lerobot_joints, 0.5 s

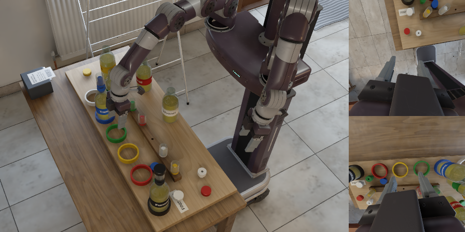R joints -16 66 7 52 -2 46 10, 628 -37 228, 16 2 -99, 12 -99 0, 60. L joints 41 3 24 126 26 24 -85, 305 347 336, 19 -8 -98, -35 -94 1, 60. Torso joints 871. Base. Camera 985 925 1478, -35 -54 -77, -86 51 4
{"right_j1.pos": -15.5, "right_j2.pos": 65.8, "right_j3.pos": 6.7, "right_j4.pos": 52.0, "right_j5.pos": -2.3, "right_j6.pos": 46.0, "right_j7.pos": 10.3, "right_grip.pos": 64, "left_j1.pos": 40.9, "left_j2.pos": 2.8, "left_j3.pos": 23.6, "left_j4.pos": 126.1, "left_j5.pos": 26.3, "left_j6.pos": 24.3, "left_j7.pos": -85.2, "left_grip.pos": 64, "t1.pos": 871.0, "forward.pos": 0.0, "left.pos": 0.0, "turn_left.pos": 0.0}

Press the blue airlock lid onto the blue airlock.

{"right_j1.pos": -25.3, "right_j2.pos": 76.1, "right_j3.pos": 8.1, "right_j4.pos": 46.5, "right_j5.pos": -3.2, "right_j6.pos": 39.6, "right_j7.pos": 16.6, "right_grip.pos": 64, "left_j1.pos": 41.0, "left_j2.pos": 2.8, "left_j3.pos": 23.6, "left_j4.pos": 126.1, "left_j5.pos": 26.4, "left_j6.pos": 24.3, "left_j7.pos": -85.2, "left_grip.pos": 64, "t1.pos": 870.9, "forward.pos": 0.0, "left.pos": 0.0, "turn_left.pos": 0.0}
